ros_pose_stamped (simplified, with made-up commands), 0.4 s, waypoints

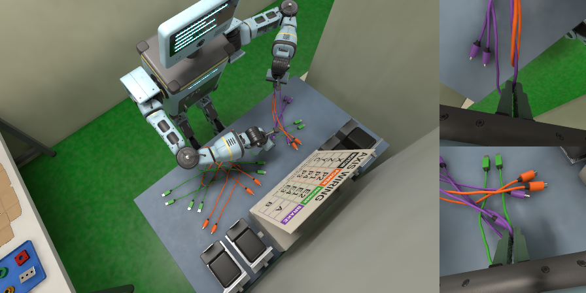R 499 133 62, 11 56 -82, 98 -18 1, 5. L 282 378 110, -11 18 -98, -84 -54 0, 5. Base. Camera 807 -381 1198, -37 23 -90, 64 76 -7
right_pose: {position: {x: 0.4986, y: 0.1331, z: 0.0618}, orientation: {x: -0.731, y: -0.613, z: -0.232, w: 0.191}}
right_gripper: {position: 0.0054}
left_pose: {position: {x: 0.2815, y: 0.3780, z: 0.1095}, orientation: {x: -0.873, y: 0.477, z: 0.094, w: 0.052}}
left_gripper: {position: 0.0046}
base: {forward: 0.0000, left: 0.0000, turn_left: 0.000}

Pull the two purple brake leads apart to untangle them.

right_pose: {position: {x: 0.4979, y: 0.1331, z: 0.0623}, orientation: {x: -0.730, y: -0.613, z: -0.232, w: 0.192}}
right_gripper: {position: 0.0002}
left_pose: {position: {x: 0.2827, y: 0.3876, z: 0.1540}, orientation: {x: -0.876, y: 0.466, z: 0.107, w: 0.055}}
left_gripper: {position: 0.0000}
base: {forward: 0.0004, left: -0.0001, turn_left: 0.000}
